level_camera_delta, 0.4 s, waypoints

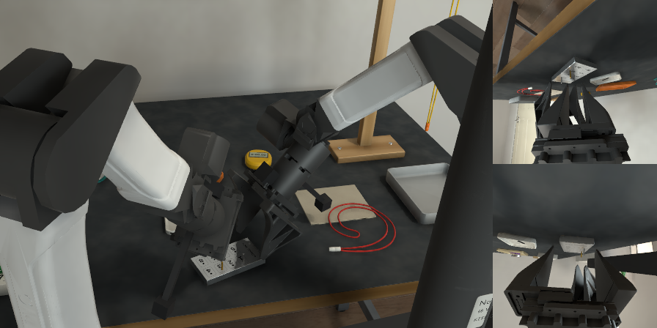R 27 592 707, -64 67 -37, 51 1 -86, 75. L -38 563 636, 21 72 66, -94 -2 33, 24. Camera 621, 1 53 85, 100 -2 0

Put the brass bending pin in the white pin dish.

R500514499500500500500 L510509511501499499500
